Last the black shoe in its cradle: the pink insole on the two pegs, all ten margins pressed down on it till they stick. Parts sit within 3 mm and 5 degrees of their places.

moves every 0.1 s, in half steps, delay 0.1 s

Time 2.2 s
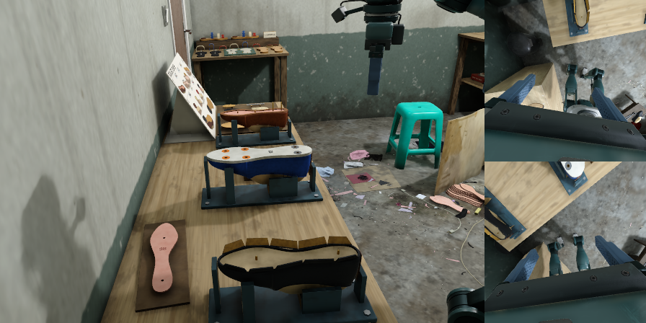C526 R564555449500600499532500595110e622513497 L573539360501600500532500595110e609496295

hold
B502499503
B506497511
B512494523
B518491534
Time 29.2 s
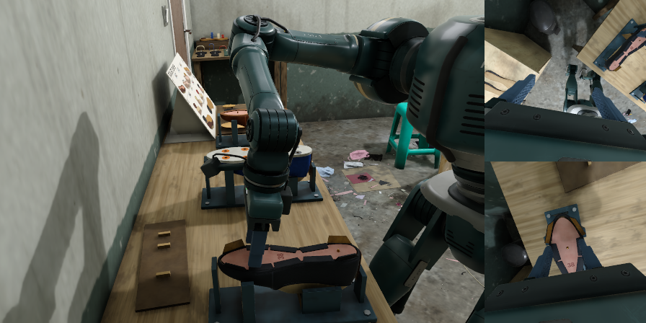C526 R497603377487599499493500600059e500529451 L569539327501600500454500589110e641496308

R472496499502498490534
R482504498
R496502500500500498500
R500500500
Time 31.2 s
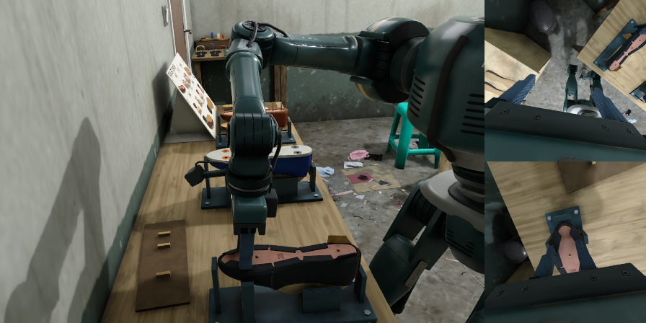C526 R494607377491600498492501600038e499532450 L569539327501600500454500589110e641496307

R502548514506500498500
hold
hold
hold
hold
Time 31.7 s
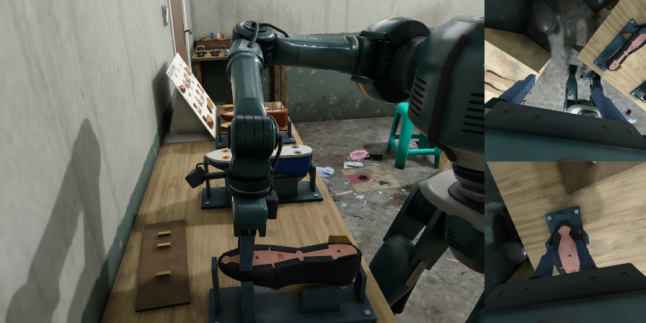C526 R494607377491600498492501600039e499532450 L570539327500600500454500589110e641496307

R500538512
R498528510506500498500
R498520508504500500500
R496510506
R496504504
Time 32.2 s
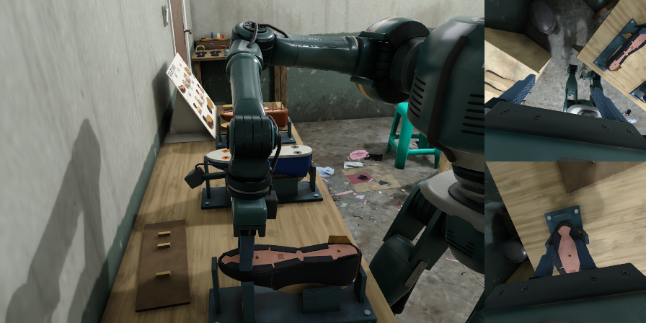C526 R494607377492600498492501600039e499532450 L569540327501600500454500589110e641496307

R498494502502500500527
R506478504
R520466504500500498500
R546476503500500496500
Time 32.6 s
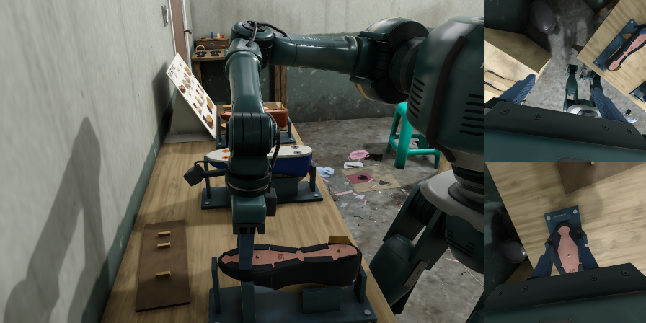C526 R495604377492600499492500600053e499530451 L569539327501600500454500589110e641496308

R572492504500498496500
R584500506502498496500
R584500508502500494500
R582500508500500494500e506488490
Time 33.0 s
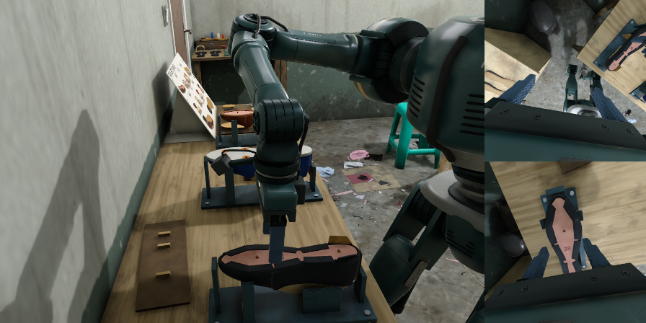C526 R510602378495600500491500600066e500528450 L569539327501600500454500589110e641496307

R582502508500498494500
R582502506
R578500506500500496500
R562502505500500496500
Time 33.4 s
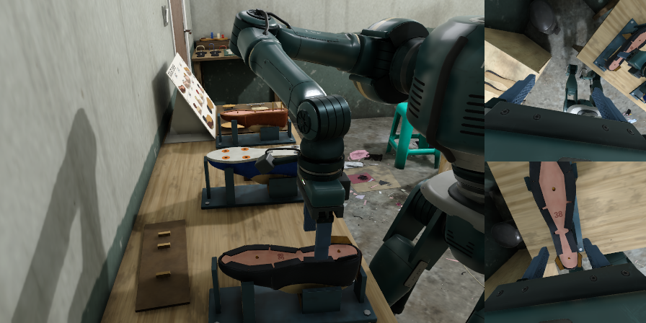C526 R528602380498600500490500600066e501526447 L569539327501600500454500589110e641496308

R544504503500500498504
R522504501
R506504500
R500514500
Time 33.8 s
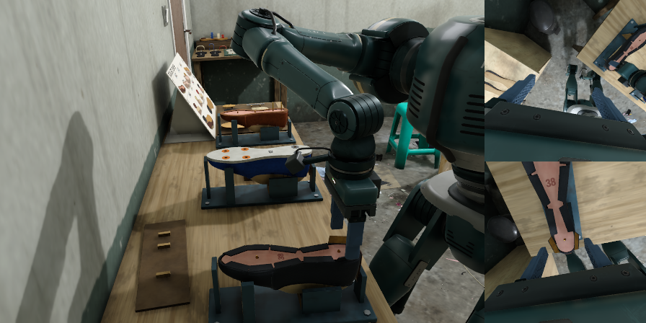C526 R536603381499600500491500600070e502526444 L569539327501600500454500589110e641496308

R500522500502498498486
R500516500
R500504500500500500478
R498498500
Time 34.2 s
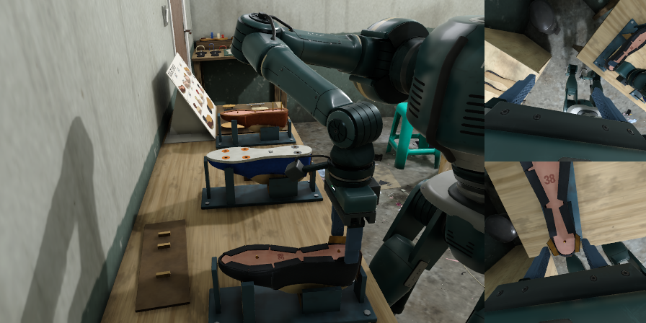C526 R536606381500600500490500599053e502528444 L569539327501600500454500589110e641496308

R498500500500500500490
R498502500500500500490
R498502500500500500490
R496508500500500500490
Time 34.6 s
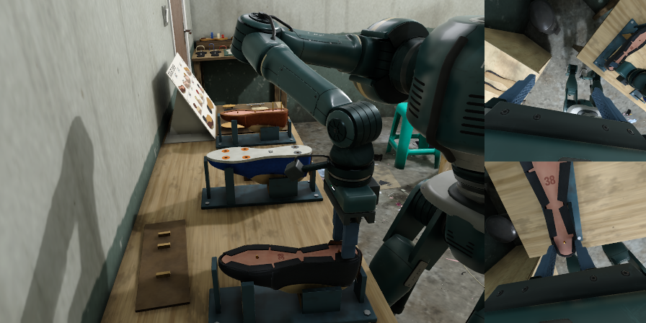C526 R536606381500600500490500600032e502528444 L569539327501600500454500589110e641496308

R496512502
R496512502
R496512502502500500492
hold
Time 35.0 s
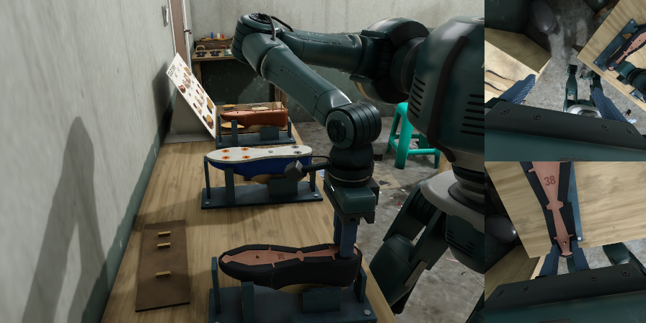C526 R536606381500600500490500599023e502529444 L569539327501600500454500589110e641496307

R496506500
hold
R496512502
R496522504
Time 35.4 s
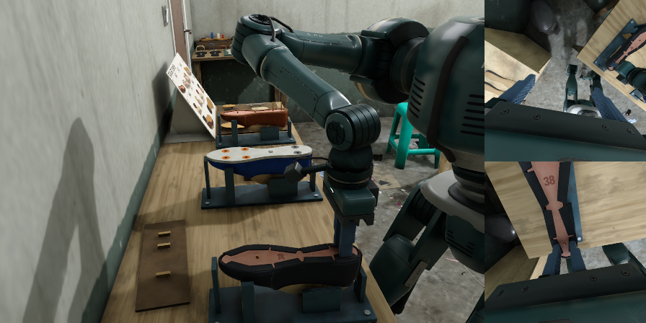C526 R536606381500600500490500599018e502529444 L569539327501600500454500589110e641496307

R496530506
R496532506504502500500
R496536506
R496538508
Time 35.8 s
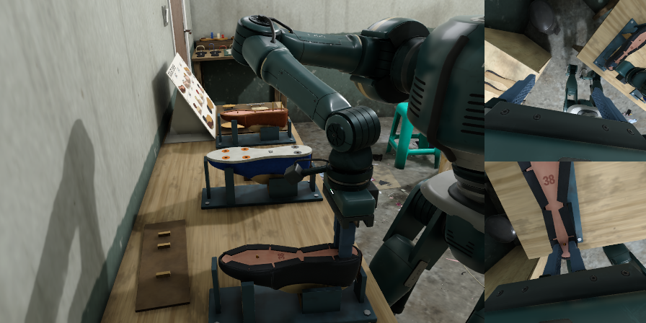C526 R536607381500600500490500599017e501529444 L570539327500600500454500589110e641496307

hold
hold
R494528506
R494520504502500500500e500502498
R494514502
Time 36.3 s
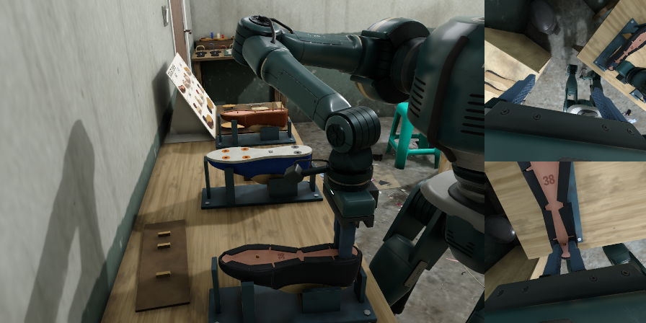C526 R536607381500600500490500599017e502529444 L569540327501600500454500589110e641496307

R494506500500502500500
R494500498
R494492498498500502540
R496474498498500508540
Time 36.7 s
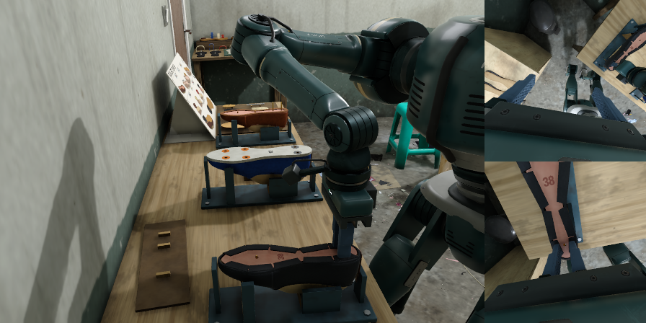C526 R535607381501600500491500600017e502529444 L569539327501600500454500589110e641496307

R500454498498502512540
R508436500500502512540
R518424502500500512540
R534422503498500514540
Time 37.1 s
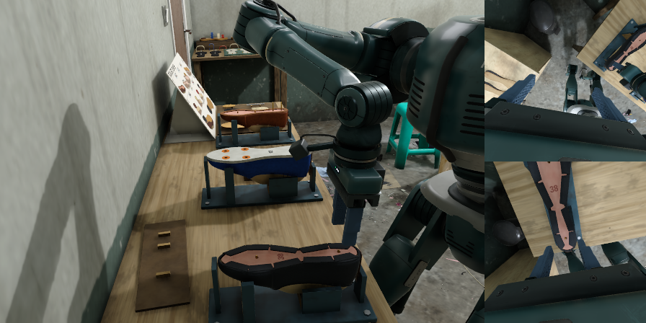C526 R536596380493600499491500600052e503522444 L569539327501600500454500589110e641496308

R546426503498502514540e534440483
R552434503500502512540e538442479
R550442505500500512535
R540458503500500508500
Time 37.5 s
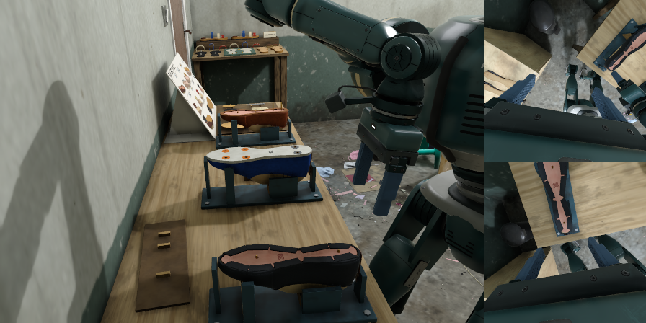C526 R547579381481598498492500600093e512507440 L569539327501600500454500589110e641496308

R528472501500500504500
R514486502
hold
hold
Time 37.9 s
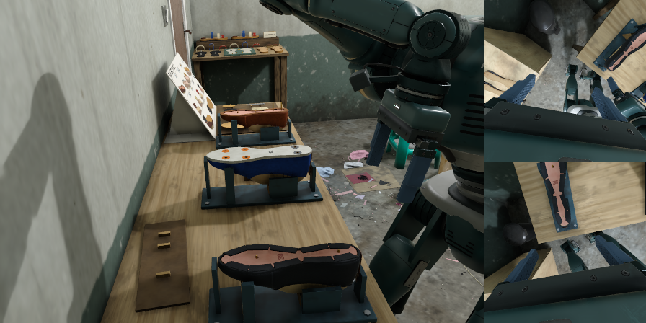C526 R551575382479598499492500600110e515504439 L569539327501600500454500589110e641496308

hold
hold
hold
hold
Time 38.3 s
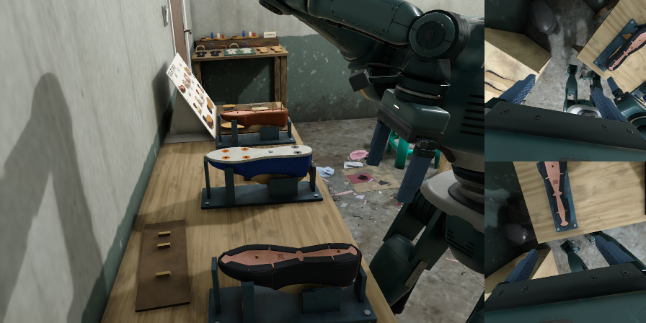C526 R551575382480598499492500600110e514504439 L569539327501600500454500589110e641496308

hold
hold
hold
hold
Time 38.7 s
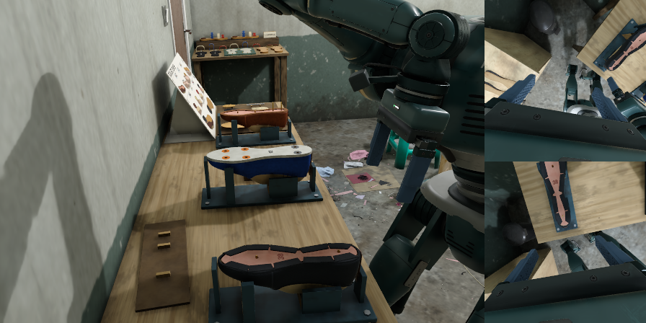C526 R551575382480598499492500600110e514504439 L569539327501600500454500589110e641496308

done
